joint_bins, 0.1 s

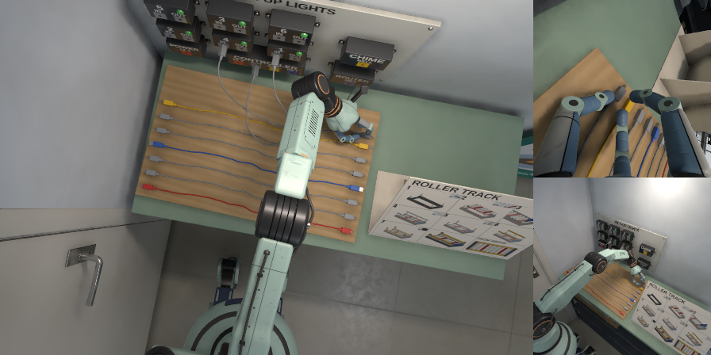R joints 4 61 50 133 -75 -4, 620 -229 908, -14 -71 -69, -92 -16 36, 26, tips 0 -22 147, 18 10 147, -18 10 146. Torso joints 270. Base. Camera 347 27 2015, 8 -1 -100, 17 -98 2

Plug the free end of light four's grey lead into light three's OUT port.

129 130 128 127 130 128 47 128 128 128 128 128 128 128 128 128 128 128 128 128
